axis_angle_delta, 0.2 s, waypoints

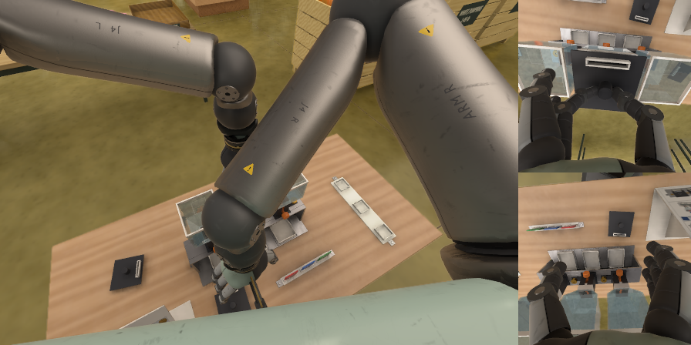R 241 5 316, 0 0 -100, -35 94 0, 119, tips 0 -69 145, 23 68 146, 0 68 147, -23 68 147. L 446 -9 399, 0 -1 -100, -35 94 -1, 15, tips 0 18 144, 23 -78 145, 0 -15 146, -23 -78 145. Base. Camera 129 -9 863, 59 -7 -80, -12 -99 0

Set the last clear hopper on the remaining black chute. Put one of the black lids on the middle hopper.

right position: 0.0 0.0 0.0; gripper: 11.9; thumb: 0.0 0.0 0.0; index: 0.0 0.0 0.0; middle: 0.0 0.0 0.0; ring: 0.0 0.0 0.0
left position: 0.1 0.1 -1.3; rotation: -1.00 -0.10 0.00 2.1; gripper: 0.1; thumb: 0.0 -1.3 -0.6; index: 0.0 0.0 0.0; middle: 0.0 2.1 -0.9; ring: 0.0 0.0 0.0
base: 0.0 0.0 0.0
